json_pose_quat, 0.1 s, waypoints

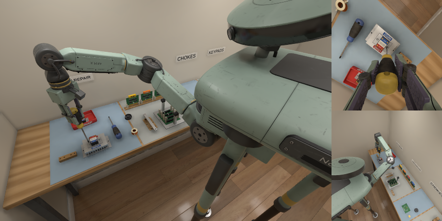R 642 336 210, 1 -1 -100, -41 91 -1, 31. Base. Camera 66 419 637, 53 -56 -64, -71 -70 3
{"arm": {"position": [0.642, 0.336, 0.210], "rotation": [0.003, -0.208, 0.978, -0.003], "gripper": 0.031}, "base": [0.000, 0.000, 0.000]}

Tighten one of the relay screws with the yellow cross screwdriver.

{"arm": {"position": [0.643, 0.336, 0.208], "rotation": [0.003, -0.288, 0.958, -0.003], "gripper": 0.000}, "base": [0.000, 0.000, 0.001]}
